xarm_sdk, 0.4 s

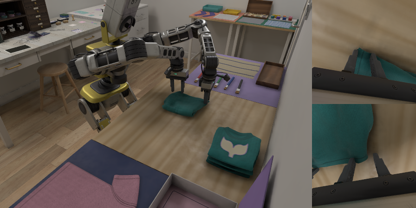R 311 181 33, 9 2 -100, -95 -30 -9, 45. L 469 226 20, 4 1 -100, 32 -95 0, 31. Base. Camera 951 -683 660, -56 61 -56, 73 68 1
right.set_servo_cartesian([310.7, 180.7, 33.3, -174.9, -0.3, -72.6])
right.set_gripper_position(346)
left.set_servo_cartesian([468.7, 226.2, 19.7, 179.8, -2.1, 18.6])
left.set_gripper_position(237)
base.move(0.0, 0.0, 0.0)

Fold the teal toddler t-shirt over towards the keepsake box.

right.set_servo_cartesian([310.8, 180.1, 31.6, -175.0, -0.3, -72.5])
left.set_servo_cartesian([468.8, 226.3, 18.7, 179.8, -2.1, 18.5])
left.set_gripper_position(253)
